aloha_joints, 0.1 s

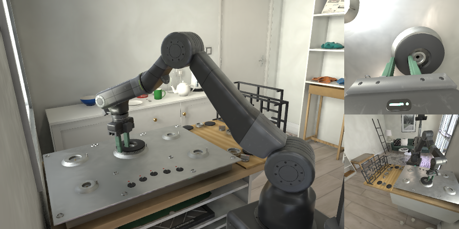R joints -38 53 58 0 69 3, 599 338 80, 0 -1 -100, 58 -81 1, 34. Torso joints 459. Base. Camera -372 528 519, 88 -38 -30, -40 -91 -4
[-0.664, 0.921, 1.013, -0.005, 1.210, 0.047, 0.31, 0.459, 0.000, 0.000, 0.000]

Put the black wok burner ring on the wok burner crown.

[-0.665, 0.922, 1.014, -0.006, 1.207, 0.047, 0.40, 0.459, 0.000, 0.000, 0.000]
